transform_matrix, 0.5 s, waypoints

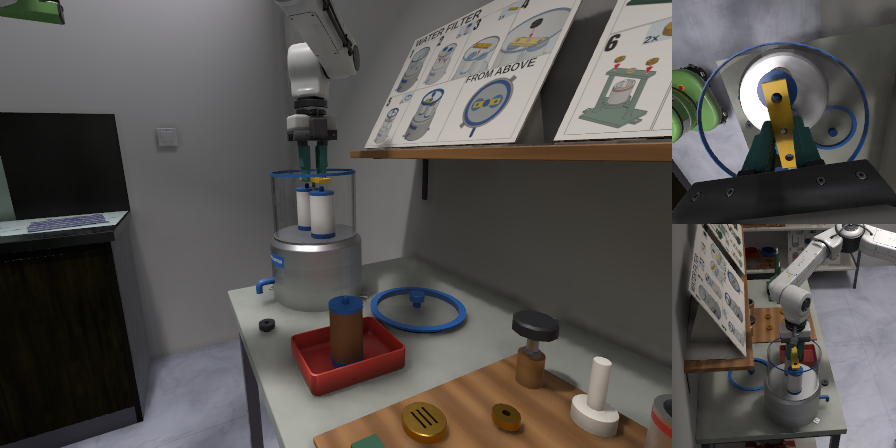R 864 4 271, -1 0 -100, 99 -12 -1, 25. Camera 522 -630 321, 52 83 -22, 84 -53 -3
matrix: 0.123 0.992 -0.006 0.864 0.992 -0.123 -0.004 0.004 -0.005 -0.006 -1.000 0.271; gripper: 0.025

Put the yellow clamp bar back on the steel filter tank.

matrix: 0.123 0.992 -0.005 0.864 0.992 -0.123 -0.004 0.004 -0.004 -0.005 -1.000 0.259; gripper: 0.000
